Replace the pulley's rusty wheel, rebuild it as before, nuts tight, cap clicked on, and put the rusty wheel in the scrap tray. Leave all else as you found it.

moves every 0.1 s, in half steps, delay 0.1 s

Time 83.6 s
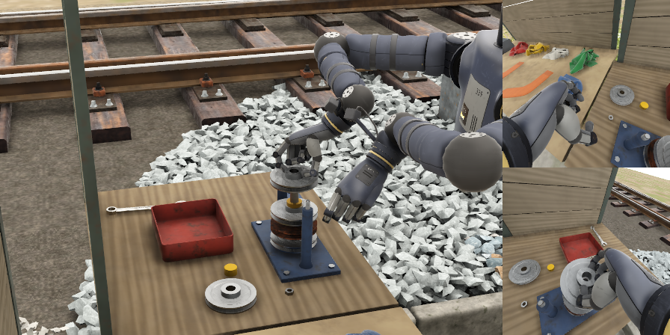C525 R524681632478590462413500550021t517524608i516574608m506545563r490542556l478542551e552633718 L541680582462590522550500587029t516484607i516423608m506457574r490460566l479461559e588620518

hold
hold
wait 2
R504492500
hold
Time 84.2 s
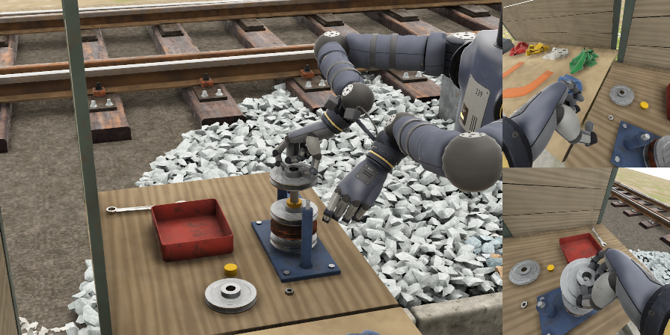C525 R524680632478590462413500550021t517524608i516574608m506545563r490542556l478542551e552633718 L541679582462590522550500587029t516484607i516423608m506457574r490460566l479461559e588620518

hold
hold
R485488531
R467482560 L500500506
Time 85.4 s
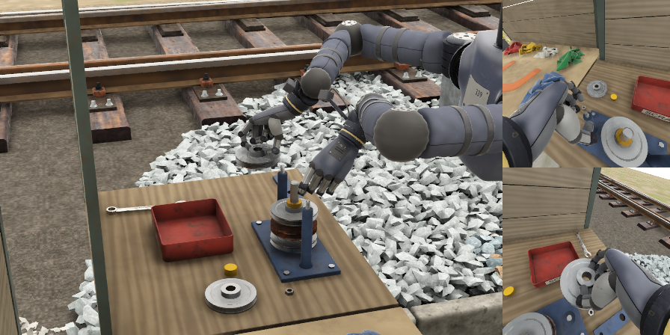C525 R501687668478590462413500549021t517524608i516574608m506545563r490542556l478542551e568634747 L529680618462590521550500587029t516484607i516423608m506457574r490460566l479461559e563621552

R481594536e510542506 L473520588
R483592532e509542504 L479538569
R484590528e505540498 L490560537
R488586525t504532480r500501500e504538495 L498574510
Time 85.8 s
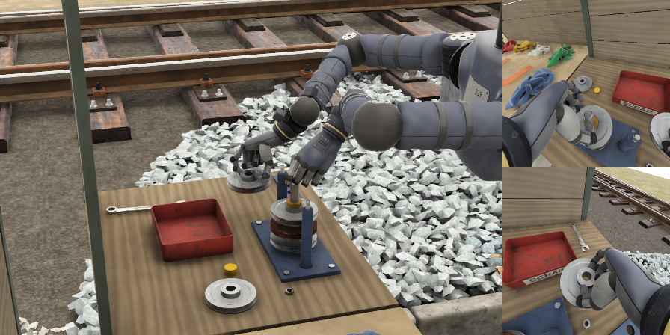C525 R497706675479590462413500549021t517524608i516574608m506545563r490542556l478542551e569641748 L523686633462590521550500587029t516484607i516423608m506457574r490460566l479461559e559625566

R491574518e500536489 L503568497
R494562509e498530488 L503556499
R499546504e496522488 L501532498m500500501
R504530501e497516490 L503512499
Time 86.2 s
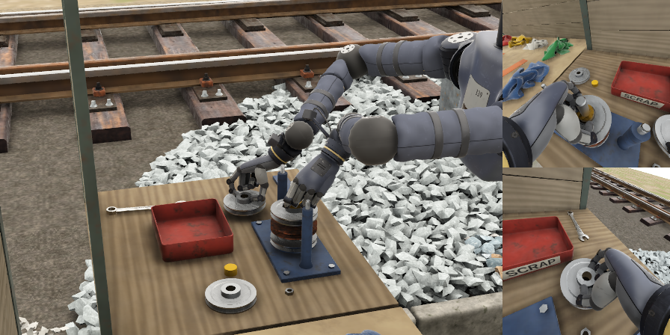C525 R495723679479590462413500549020t517524608i516574608m506545563r490543556l478542551e570649747 L523700633462590522550500587029t516484607i516423608m506457574r490460566l479461559e558633570

R505510498e498508495 L503502499
R503500499
hold
hold
hold
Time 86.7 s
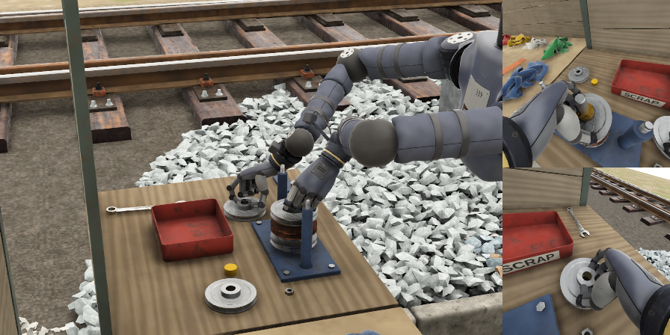C525 R495726679478590462413500550020t517524608i516574608m506545563r490543556l478542551e570652745 L523701633462590522550500587029t516484607i516423608m506457575r490460566l479461559e558634570

hold
hold
L503496499
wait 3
R501502498t501518491i504479492 Lt501494499i501505500
Rt499500500i500499500
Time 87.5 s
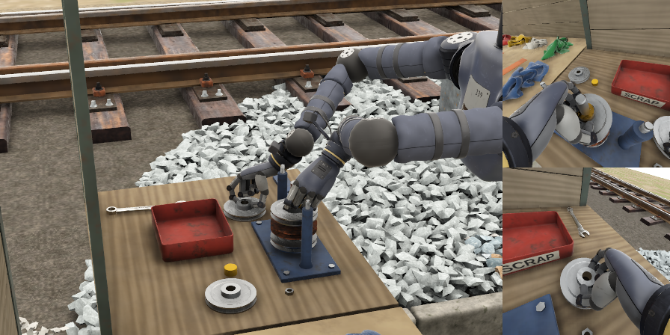C525 R495726679478590462413500550020t517524608i516574608m506545563r490543556l478542551e570652745 L524701633462590522550500587029t516484607i516423608m506457575r490460566l479461559e558634569

R503500499t500499500i500502500 Li501505500
R503496499t499497500i499503500 Li500505500
R502486501t500496500i500504500 Lt500499500i500505500
R502474501t499493500i499505502m500499503r500499502l500499501 Lt500503500i499500500
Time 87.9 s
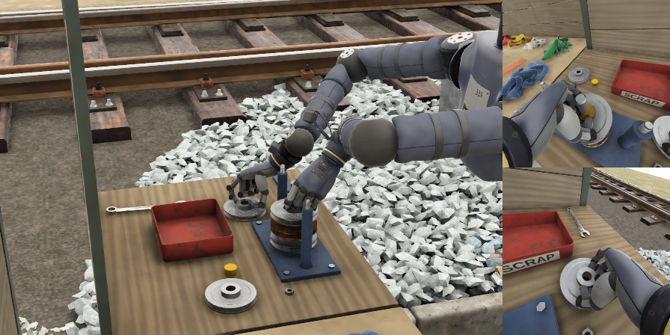C525 R495726679478590462413500550024t517522608i516576608m506545563r490543556l478542551e570652745 L524701633462590522550500587020t517478606i517429608m506457575r490460566l479461559e558634569

R506460502i499503502m500499507r500498504l501497503 Lt500497499i501505498m500500498r500500499l500500499
R510450502i500500499m500499508r500499503l500499504 L500500500t501490497i502510495m500500497r500500497l500500497
R516444504m500500506r500499506l501499503e511468522 Lt501485496i503514494m500500497
R521442506t500500499m500500505l501500505e513466522 Lm500500497r500500497
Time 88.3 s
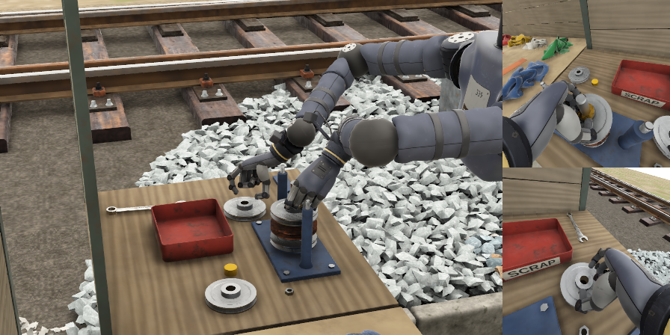C525 R496718679478590462413500550031t516516608i515580610m506543569r490541559l478540553e571648748 L524701633462590522550500587019t517478606i517431607m506457573r490460565l479461558e558634569

R527442509i500499499r500499505e516468524 L500496500t501484495i502515494m500500497r500500497l501500498
R529442509r500500502l500500504 L500494500i502516494m500500497l501499498
R529442509m500500501r500500502 L500488500m500500497r500500497l500499498
R527440509 L500482500i503516493m500500497r500500497l500500498
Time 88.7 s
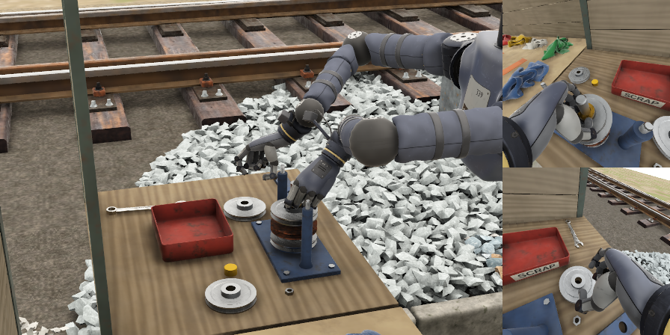C525 R502705681478590462413500550030t516516607i516578607m506543574r490540565l479539558e574641753 L524700633462590522550500587018t517477607i517431608m506457569r490460561l479460555e558634569

R527440507 L500474500
R529442507 L500468500m500500497r500499497l500499498
R527442509e520470519 L500460500e501474498
R527444509 L500456500e501470496
